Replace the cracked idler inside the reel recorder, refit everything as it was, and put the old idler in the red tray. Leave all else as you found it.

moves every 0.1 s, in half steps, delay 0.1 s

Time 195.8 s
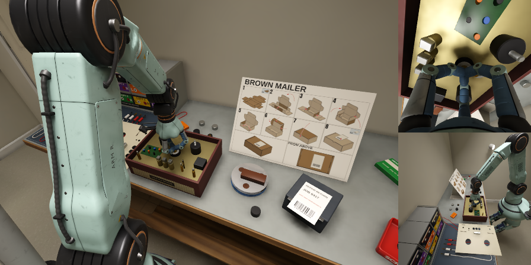C541 R465637388500600501543499590000t500494631i505504631m494502631e458515326

R502534499i469481459
hold
R502536499
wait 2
R502522499t500523479i471483464m529484465
R502504499t500512490i483489483m518491483
R502472499t500497499i501500498m500501498
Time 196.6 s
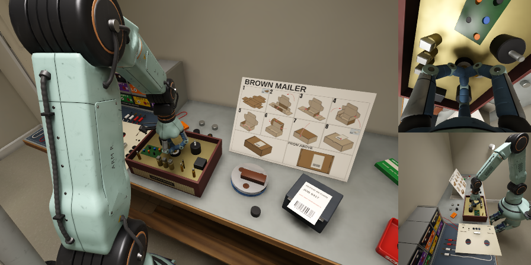C541 R465637388500600500543500590000t500494631i505503631m494502631e458515326

R502438499t500491501i508504501m493505501
R499418498m493505502
R500422500i506503502
R501450502t500498501
R501484502
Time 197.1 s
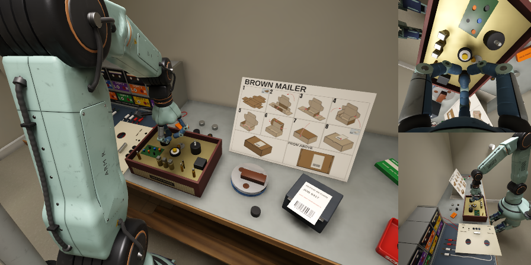C541 R466620387500600500543500590013t500485632i512507632m487507633e456511315

hold
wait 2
Rt500492506i507504506m493504506
Rt500472515i525514515m475515515
Rt500451516i544525516m457525516
Rt500447507i545526508m455526508
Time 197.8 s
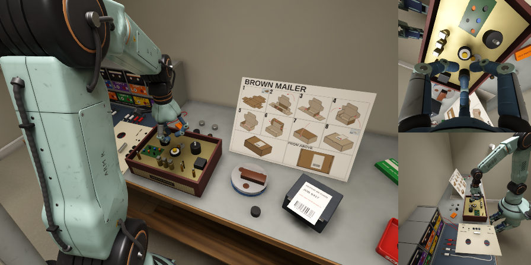C541 R466620388500600500543500590048t500467644i527516644m472516644e456511316

Rt500461499i535521499m465521499
hold
hold
hold
R482492507500488500500t500505500i496497500m504497500
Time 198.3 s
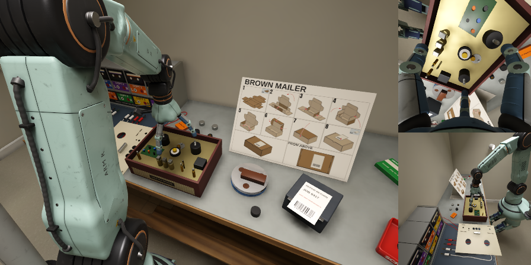C541 R466620388500600500543500590142t500419647i570541647m430541647e456511316

R463484514500472500500t500514500i490494500m510494500
R433484528500450500500
R408488538500432500500t500509499i492495499m508495499
R393496545500420500500t500505499i491495499m508495499
R388502546501416502500t500504500i491495500m509495500
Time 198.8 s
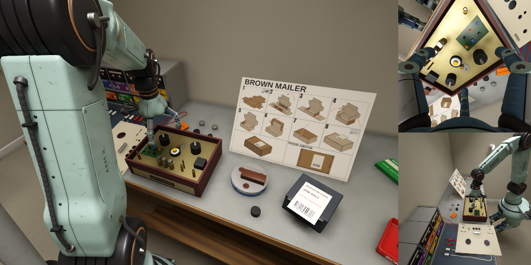C541 R449616394501600500501500600118t500434647i558534647m442534647e453512320

R388510543500416503500t500505500i490494500m510494500
R385516546500414503500t500506500i490494500m510494500
R390526545500418503500t500508500i490494500m510494500
R396538542501422502500t500508500i490494500m510494500
R406558539501430502500t500508500i490494500m510494500
